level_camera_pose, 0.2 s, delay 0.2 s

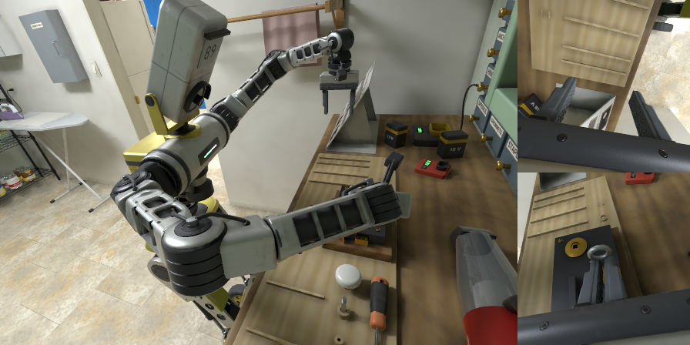R 226 414 496, 34 57 74, 91 -1 -42, 5. L 223 319 856, 0 100 0, -92 0 40, 70. Base. Camera 539, -7 52 85, 99 14 0
R556604374534557574591499458005 L556580464500600500408500540070 B500500500

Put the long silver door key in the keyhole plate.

R556606374534557574591499458000
